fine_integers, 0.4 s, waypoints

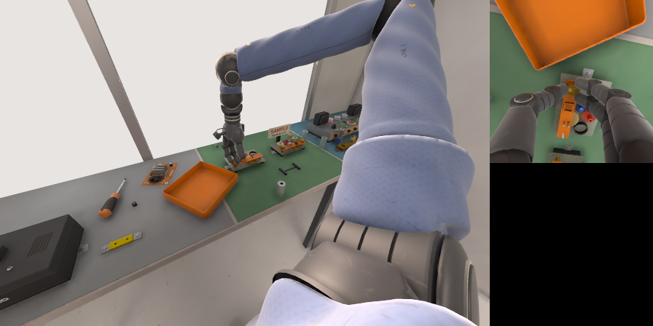R 595 -407 64, -1 -1 -100, 100 -9 0, 11, tips 0 -17 176, 15 15 177, -15 16 177. Base. Head -40 37. Camera 121 -63 487, 61 -51 -61, -65 -76 0
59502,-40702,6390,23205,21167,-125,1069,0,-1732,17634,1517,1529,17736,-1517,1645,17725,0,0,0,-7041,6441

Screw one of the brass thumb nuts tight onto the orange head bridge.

59598,-40672,6428,25479,18255,-116,1685,0,-1932,17634,1517,1863,17734,-1517,1996,17732,-5,-8,-3,-7030,6441
